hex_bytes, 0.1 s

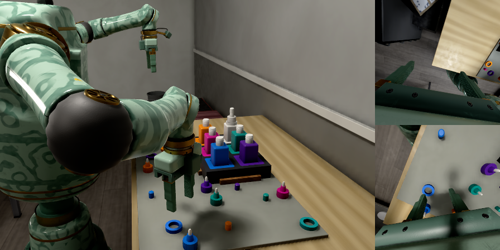R -23 380 594, 0 100 0, 58 0 81, 55. L -158 195 1327, 1 100 0, 24 0 -97, 110. Base. Camera 449, -1 33 94, 100 2 0

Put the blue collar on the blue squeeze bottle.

7FD79C84F7FE80178A802800800800800800800000800800800
